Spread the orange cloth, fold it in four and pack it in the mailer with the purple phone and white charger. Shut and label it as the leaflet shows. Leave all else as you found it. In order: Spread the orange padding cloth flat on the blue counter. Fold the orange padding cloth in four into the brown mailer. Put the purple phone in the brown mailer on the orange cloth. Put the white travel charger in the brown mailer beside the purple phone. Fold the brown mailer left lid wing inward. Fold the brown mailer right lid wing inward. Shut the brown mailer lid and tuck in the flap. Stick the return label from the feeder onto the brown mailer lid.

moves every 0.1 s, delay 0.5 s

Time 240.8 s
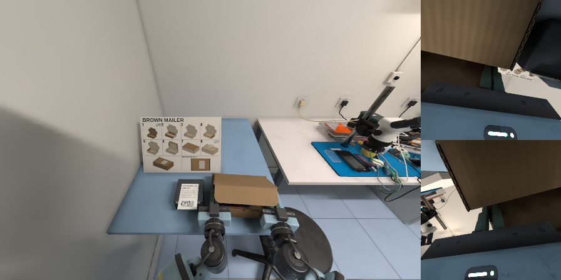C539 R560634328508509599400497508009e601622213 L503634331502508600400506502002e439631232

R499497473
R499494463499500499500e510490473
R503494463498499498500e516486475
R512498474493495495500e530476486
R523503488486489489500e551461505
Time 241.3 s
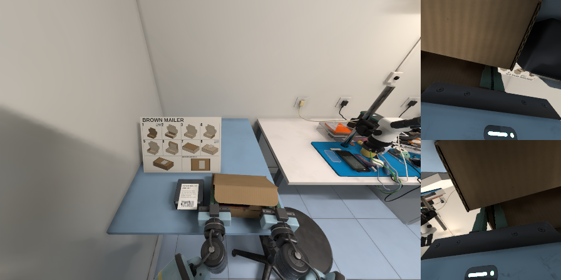C539 R560634328507508599400496507017e602622213 L503634331502508600400506502002e439631232

R527502501483484486500e562447526
R524500509482482485500e560438539
R518491517484480487500
R511483524488477490500
R507480526492478493500
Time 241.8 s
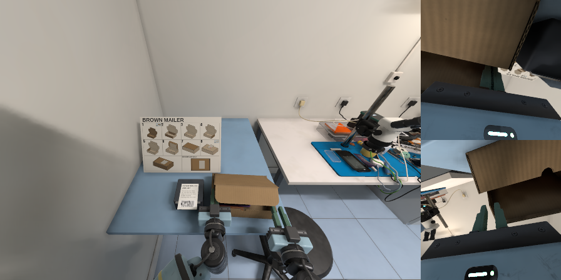C539 R561632312504514599400500504016e610614201 L503634331502508600400505502002e439631232

R503482521494483496500
R501485516495487497500
R499487514496488497500
R499488515496488497500
R498488514496489497500
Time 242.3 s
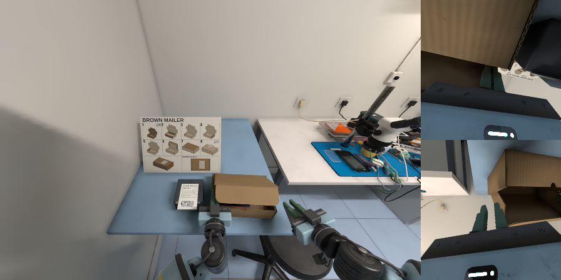C539 R572629318478543587408521466016e638582220 L503634331502508600400505502002e439631232

R496488512497489497500
R494488510497488496500
R494488509496488496500
R493488509495488496500
R485487507490488492500
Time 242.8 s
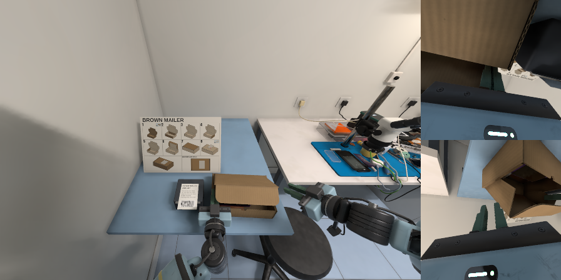C539 R573620328460553575422523442016e642567231 L503634331502508600400505502002e439631232

R476485504483488487500
R468484498479489483500e479505552
R460485492478490481540e470502561
R459490489478491481540e462500563
R461494488478490481540
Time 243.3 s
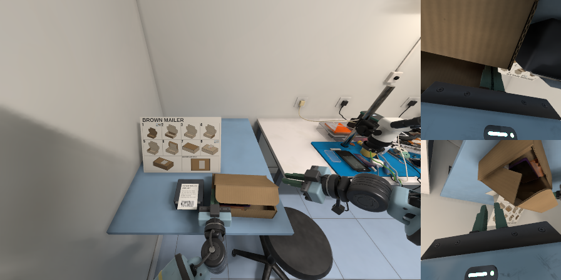C539 R571614334450561562437523426016e641564239 L503634331502508600400505502002e439631232

R466500488479486481540
R471505490481481482533
R473511491481478484500
R475514491482478485500
R483510494488486489500
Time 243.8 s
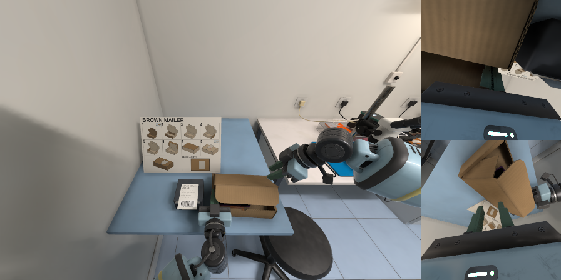C539 R553606332463590524458507410039e628566266 L503634331502508600400505502002e439631232

R493504498
hold
hold
hold
R500500500500499500500
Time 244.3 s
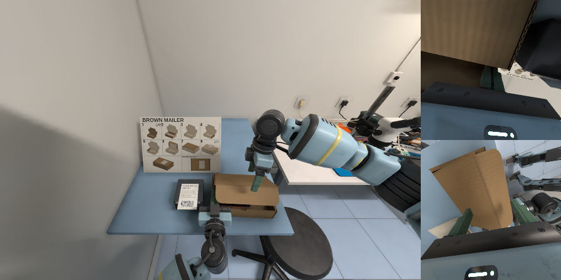C539 R536609326493598481489480403086e600564291 L503634331502508600400505502002e439631232

R501504500500499500489
R501512499
R502518497501500500500
R503520497502499500500
R502517498504499500492
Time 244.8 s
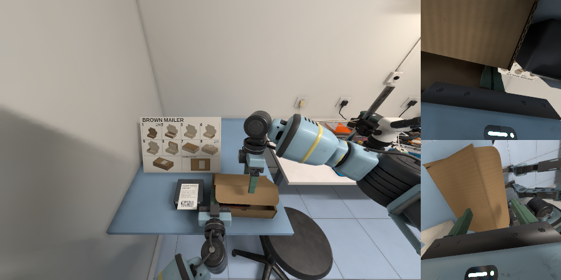C539 R534610326499597477493476403086e596564293 L503634331502508600400505502002e439631232

R501512500509499500500
R500507502514500500493e512498494
R500506503517500499500
R500506503518500499492 L499501501499499501500
R500506504518500500500
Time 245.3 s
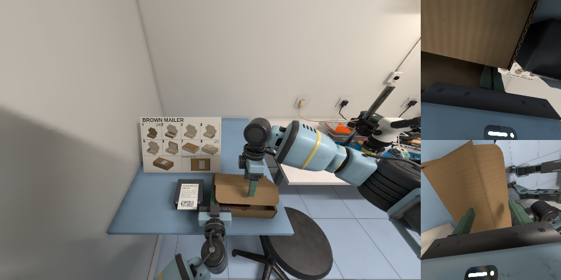C539 R535617325499598478494478403075e597567292 L503634331502508600400505502002e439631232

R500506505518500500490
R501505506519500499500
R501505504515500499500 L500500501499499500510
R500503503508501500500 L500500501499499500507
hold
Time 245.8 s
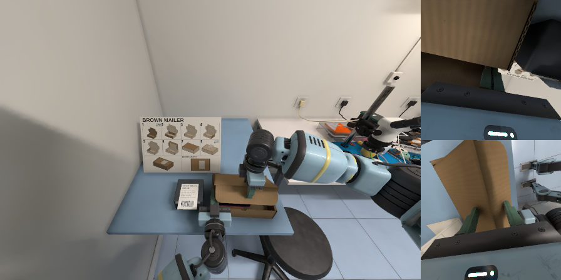C539 R535621326500600504495504400053e603568289 L503634331502508600400505502002e439631232

R500502501500500500500
L500499500500500500507
hold
hold
hold
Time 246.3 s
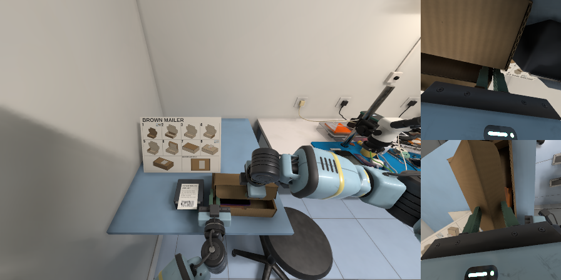C539 R536623328501595532495532405044e607570286 L503635331502508600400504501012e439631232

L501499495
L501497482
L501496471
L501495466
L500496466
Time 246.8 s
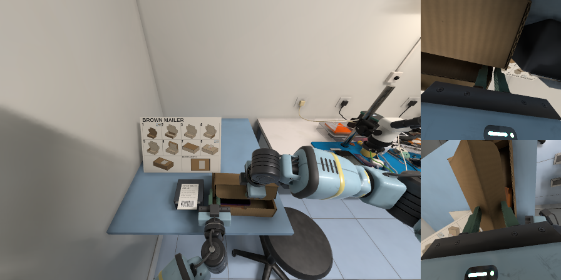C539 R536623328501595532495532405044e607570286 L503634331501509600400504501015e439631232

L499495467
L499497473e493500484
L500499486
L500500497
hold
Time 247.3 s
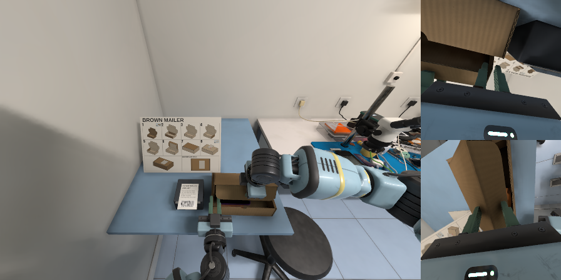C539 R535623328501595532495532405045e607570286 L503633321501509600400504501016e437632225

hold
hold
L501480506493505497491
L502461512486510493500e499500509
L504457515484512491500e500500521
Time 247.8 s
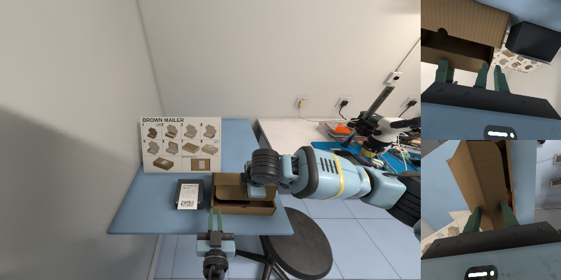C539 R535623328501595532495532405043e607570286 L503631310501509600400504501016e435632218

L504463517484513492500e502499531
L504471524484513492500e502496541
L504478532485512493500e501492549
L503485542485512493500e499488555
L503492549485512493500e497483556
L502496551485512492500e495480553
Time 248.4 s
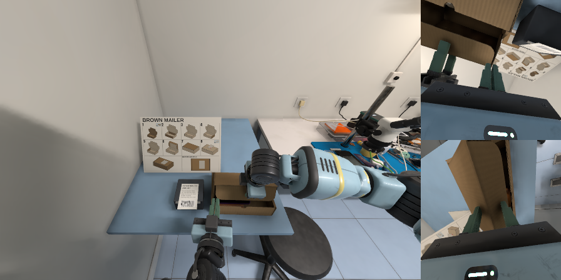C539 R535623328501595532495532405043e607570286 L503619314514523596402513511003e435632222

L502498552484512492500e495476551
L501504551484512492500e496474547
L501507549485511492500e497472542
L501515542485511492500e499474535
L501522534485512492500e502476528
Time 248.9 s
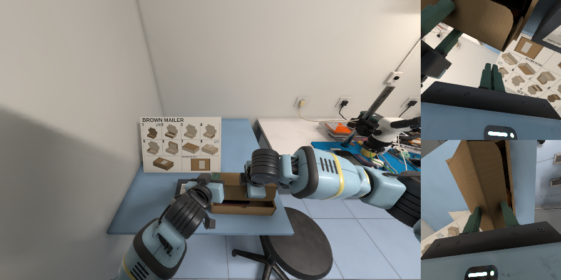C539 R535623328501595532495532405043e607570286 L505608333540544580409532527003e435627248

L501532523484512492500
L501539515484512492500
L503542509486511493500
L504538506488509494500
L508535504491506496500
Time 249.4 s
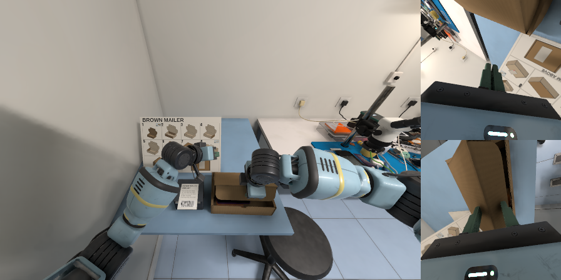C539 R535623328501595532495532405043e607570286 L506608357560555558421551534003e433613272

L515533502
L520531501
L521527501500500500500
L517522499
L512518495
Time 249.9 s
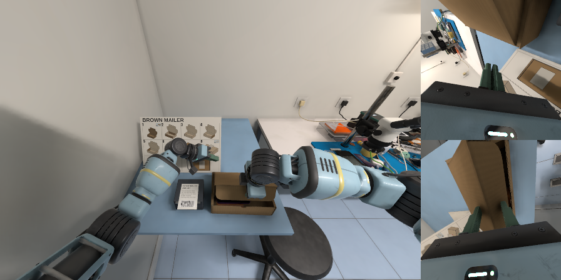C539 R536623328501595532495532405043e607570286 L508629368579556524439572533003e438603282

L506511495
L502505498
L500501500
hold
hold
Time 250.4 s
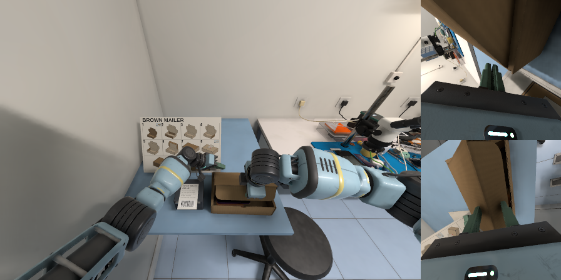C539 R535623328501595532495532405043e607570286 L518644368581555520441575532003e449596286

hold
R500501504
R501501506500499500500
R501501508
R501502507502499499497
R500509501508499499496
R499516495515500500500
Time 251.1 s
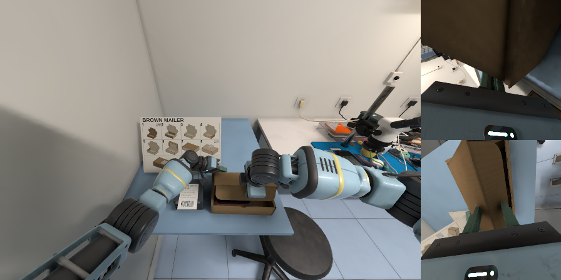C539 R535623328501595531495532405043e607570286 L519647367581556520441574532003e451597285

R499520492518500500500
R499521492518500500500
R499521494519500500500
R499519495517500500500
R499512497511500500500e500510495
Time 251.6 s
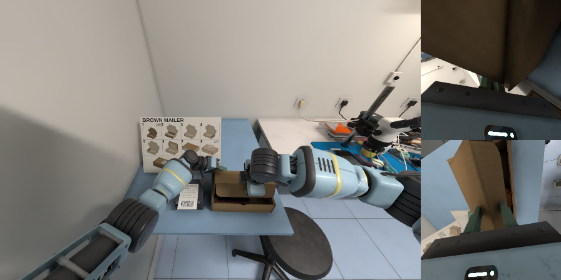C539 R536624330502593536497536407040e607571285 L519647367581556520441574531003e451597285

hold
hold
hold
R500501498500500500508
R500502495500500501517
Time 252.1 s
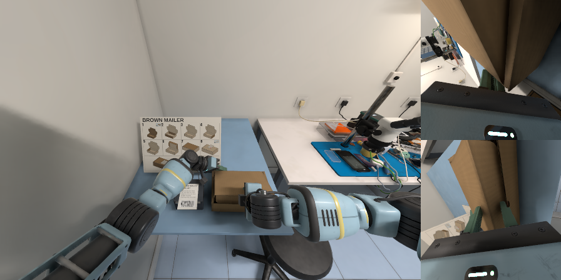C539 R536635327503576565498565424040e608581280 L519647367581556520441574531004e450597285

R500502494
R500501494500500500508
R500502493
R499503493
R500507494
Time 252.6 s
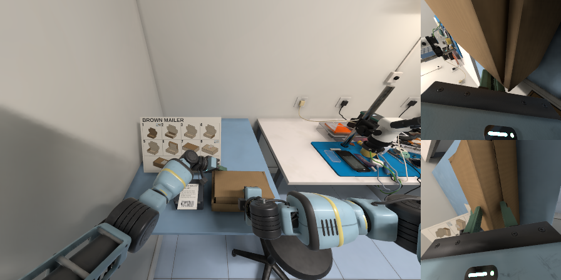C539 R535636326503573568498568427047e608582279 L519647367581556520441574531004e451597285

R500511494
R500514494
R500514495
R500514496
R500513497
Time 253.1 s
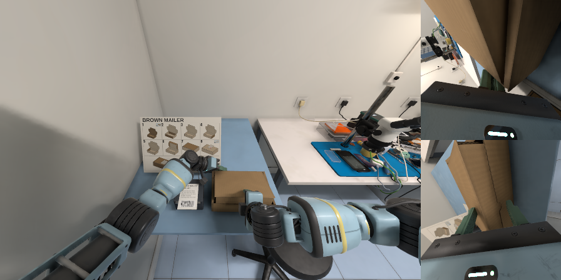C539 R535637322502573568497568427065e609583278 L519647367581556520441574531003e451597285

R499513498
R500512498
R500507499
R500503499
R500503499
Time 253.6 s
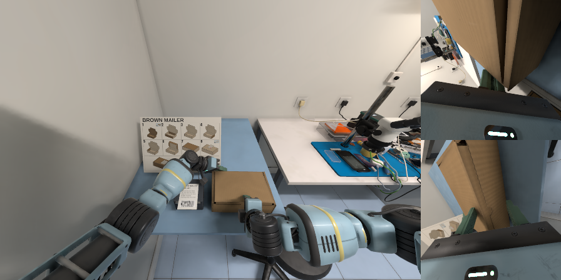C539 R535644320503573568497568427066e608587276 L519647367581556520441574531003e451597285

hold
R500500499 L499497501
R500484497e503491505 L491485502
R500465496499500500464e504484508 L482472502
R497457496e502483509 L477465501
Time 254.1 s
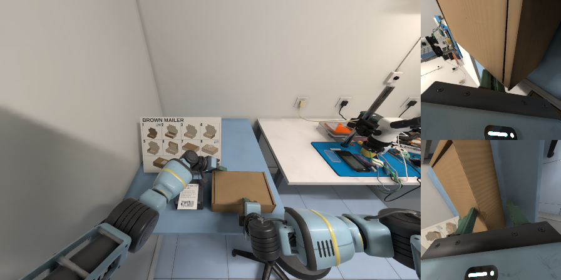C539 R535648320503573569497569427066e608589275 L519647367581556520441574531003e451597285

R491463495e495488510 L477464501500500500527
R475479495503500500500e477502515 L475465501501498497500
R460496495506500500500e459516518 L472468500503496494500
R450505494508500500500e448523517 L467470498504493490500
R447507493509499500500 L464468497505492487500
R447507493508499500500 L463469496506491485500
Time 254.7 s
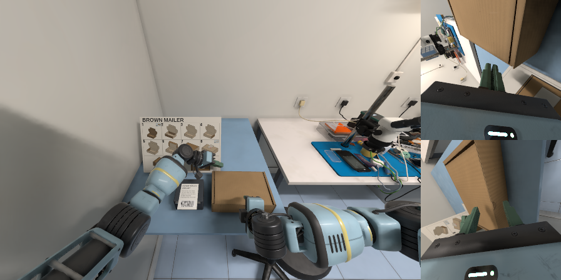C539 R535636318502573568497568427046e609584278 L513636367581556520441574532003e443600284

R447508493508500500500 L462469496507490485500
R447508493508500500500e442514501 L461469496507490485500
R447508492508499500500e443510498 L460468496506490485500
R447507493508499500500e444509493 L460468496506490486500
R450507493507499500500e448508489 L463470496506491487500
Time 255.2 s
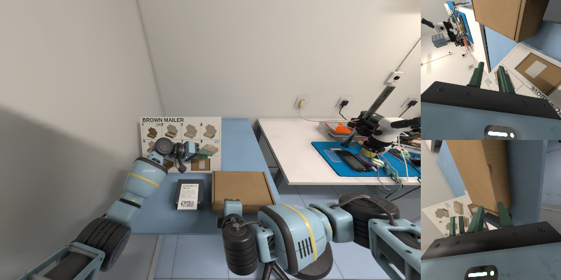C539 R514632315502565576498576435030e588591286 L496618367585544531448580531030e430608277

R469504495505499500500 L476482497504494491500
R490502498
L501500501
hold
hold
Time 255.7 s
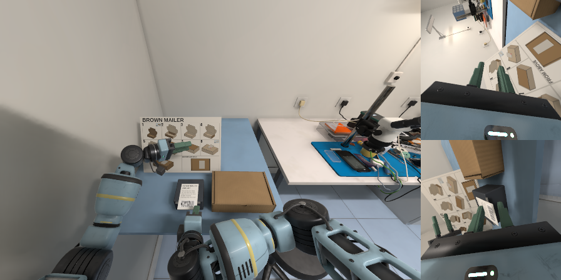C539 R485637311502553585499585447030e556599285 L474601365584516551464588532030e422617264

hold
L500501499
hold
hold
hold
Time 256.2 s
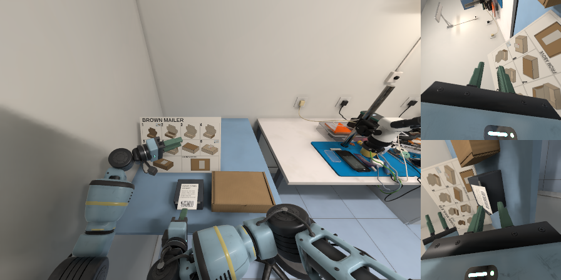C539 R476638310501550587499587450030e548600283 L468596364582507556470589533030e421619261

R500501509504500500500
R501501517507500500500
R501501520509499500500
R501501518509499500500
R501500511505499500500
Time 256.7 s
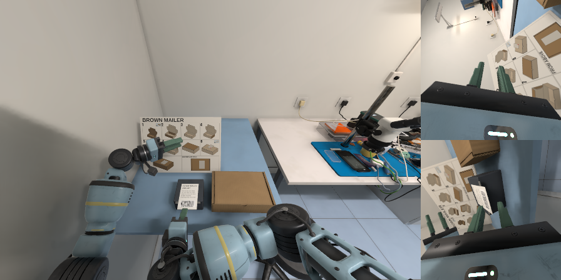C539 R477638310501550587499587450030e548600283 L468596364583507556470589533030e421619261

hold
hold
R500500500500500500493
hold
R500501500500500500493
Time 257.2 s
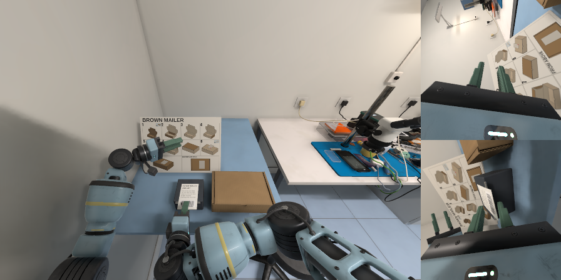C539 R477639318500538593500593462030e549599284 L468596364582507556470589533030e421619261

hold
R500500500500500500493
hold
R500500500500500500497
hold
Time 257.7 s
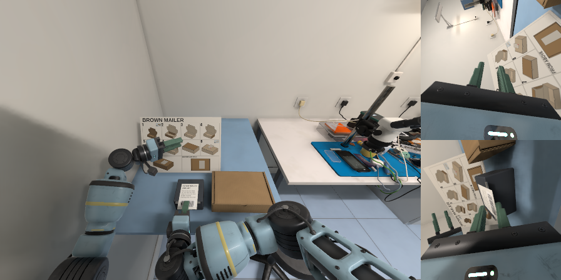C539 R477638319500538593500593462017e549599284 L468596364583507556470589533030e421619261

R500500500500500500497
hold
hold
R500495500
R500488501
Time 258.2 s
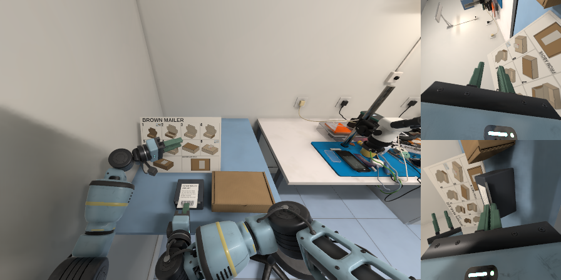C539 R477639319500538593500593462002e549599284 L468596364583507556470589533030e421619261

R500482501e500491507
R500481501e500490507
R500480501e500491506
R500480501e500492506
R500480497e500493505
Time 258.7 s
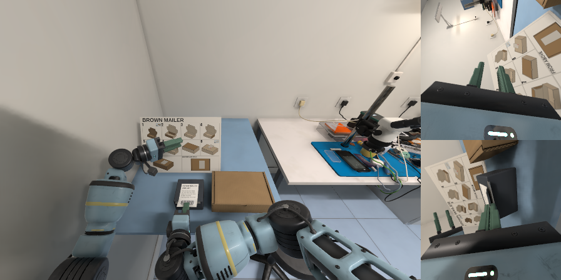C539 R477636319500537593500593463000e549599284 L468597364583507556470589533030e421619261

R501480493e499494504
R500483486e497496501
R501488480
R504491478e498506496
R509494482e509526485
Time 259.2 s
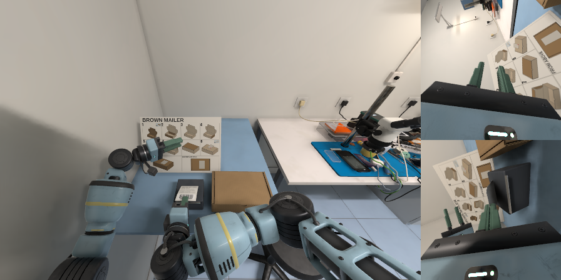C539 R477627319500538593500593462000e550594288 L468596364583507556470589533030e421619261

R520496493e521526485
R530499505501501500500
R535501514501501500500
R538502517
R540502518500501500500
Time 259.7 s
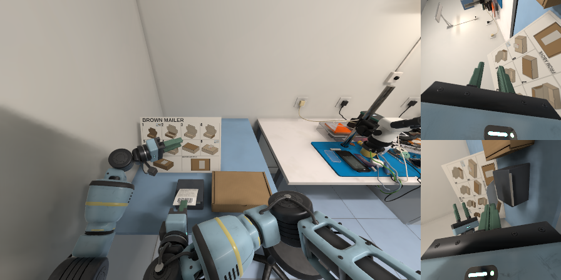C539 R478618310500538593500593462000e549593288 L468597364583507556470589533030e421619261

R540502519e544489501
R540502519e544486500
R540502519e543486497
R540502519500501500500e543487494
R540502519e542486491
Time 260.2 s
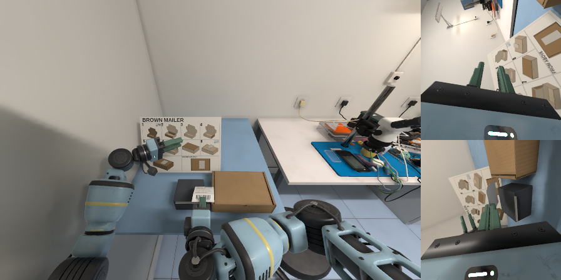C539 R496618315501537593500593463000e566598285 L468596364583507556470589533030e421619261

R540502518e541484489
R540502518
R540502518
R537502517500501500500
R523501511
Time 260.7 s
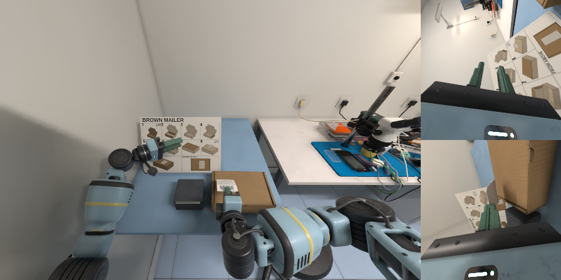C539 R518619325502537593499593463000e590592284 L468596364583507556470589533030e421619261

hold
R500500500
L500500500
R500502500
R500510499
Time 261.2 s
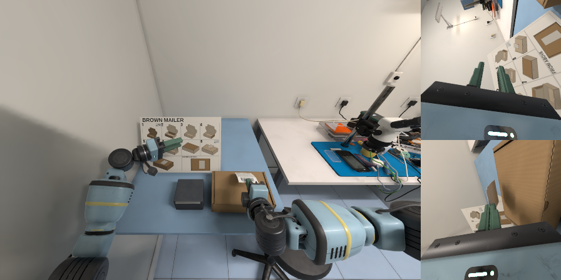C539 R539620334503537593499593463000e610584277 L468596364583507556470589533030e421619261

R499518499e497505500
R499520499
R500518498
R500516495
R500513494499500500500
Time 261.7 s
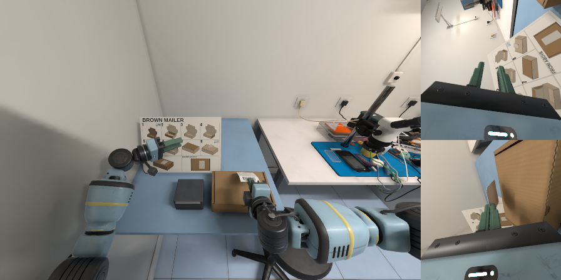C539 R539620335503537593499593463000e612583276 L468596364583507556470589533030e421619261

R500512495495500500500
R500512496492500500500
R500512497488500500500
R500512498486500500510
R500505499491500500508
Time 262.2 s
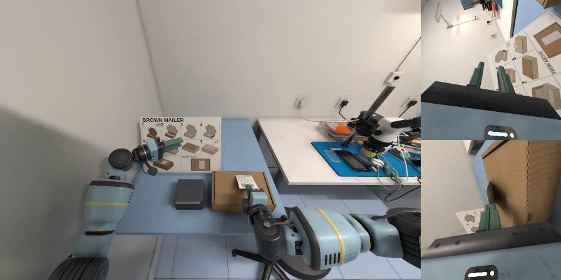C539 R539630333503537593499593463000e610587275 L468596364583507556470589533030e421619261

R500500499497500500505
R500497500
R500497501499500500510
R500500503493500500500e501490506
R500504504486500500505
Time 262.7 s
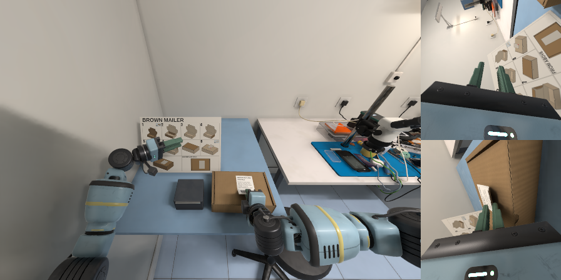C539 R539636331503553584499585447010e610587275 L468596364583507556470589533030e421619261

R500505504482500500500
R500504501482499500504
R500502497483499501500
R501501493483500501508
R500497489483500500500
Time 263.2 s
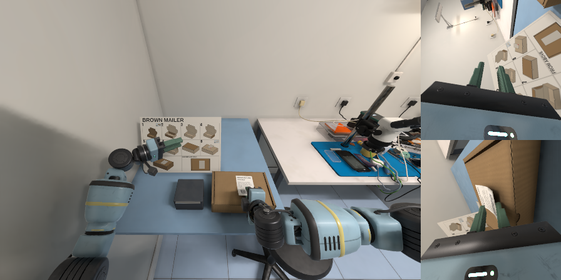C539 R539636332503560580498580440028e610584276 L468596364583507556470589533030e421619261

R500494485484500500500
R500486488486500500500
R500480493488500500500e499482508
R500485498492500500500
hold
